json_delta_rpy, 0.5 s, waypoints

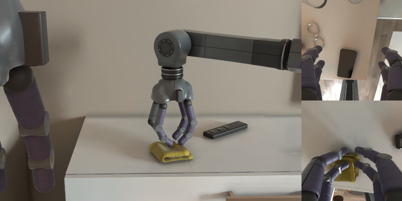R 396 -768 33, -3 -1 -100, -96 -28 4, 17, tips 22 -18 176, 22 18 176, -22 18 176, -22 -17 175. L 617 -13 276, 0 0 -100, 0 -100 0, 151, tips 22 88 176, 22 -88 176, -22 -88 176, -22 88 176. Camera 513 212 444, -5 -95 -29, -100 5 1

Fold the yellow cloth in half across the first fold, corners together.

{"right": {"position": {"x": 2.2, "y": 0.7, "z": 0.0}, "rotation": {"roll": -1.0, "pitch": 2.3, "yaw": 0.0}, "grip": 0.06, "thumb": {"thumb_x": 0.0, "thumb_y": 4.4, "thumb_z": 0.2}, "index": {"index_x": 0.0, "index_y": -3.0, "index_z": 0.1}, "middle": {"middle_x": 0.0, "middle_y": -4.3, "middle_z": 0.1}, "ring": {"ring_x": 0.0, "ring_y": 2.6, "ring_z": 0.4}}, "left": {"position": {"x": 0.0, "y": 0.5, "z": 0.0}}}
